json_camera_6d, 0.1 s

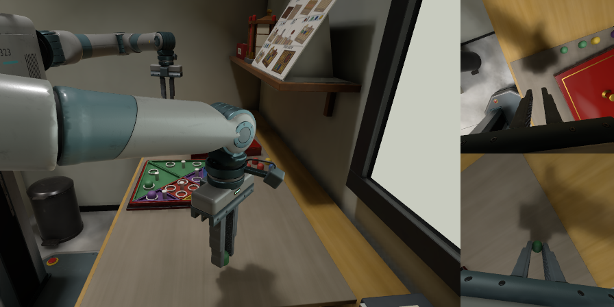R -14 197 511, -4 92 40, -55 32 -77, 24. L -281 -230 1187, -4 91 41, 100 6 -4, 22. Base. Camera 1247, 4 -92 -40
{"right": {"position": [-0.014, 0.197, 0.511], "rotation": [0.835, 0.251, -0.490, -0.549, 0.316, -0.774], "gripper": 0.024}, "left": {"position": [-0.281, -0.230, 1.187], "rotation": [0.058, -0.404, 0.913, 0.998, 0.058, -0.038], "gripper": 0.022}, "base": [0.000, 0.000, 0.000]}

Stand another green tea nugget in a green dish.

{"right": {"position": [-0.048, 0.143, 0.548], "rotation": [0.834, 0.252, -0.490, -0.549, 0.314, -0.774], "gripper": 0.021}, "left": {"position": [-0.281, -0.230, 1.187], "rotation": [0.058, -0.403, 0.913, 0.998, 0.057, -0.038], "gripper": 0.022}, "base": [0.000, 0.000, 0.000]}
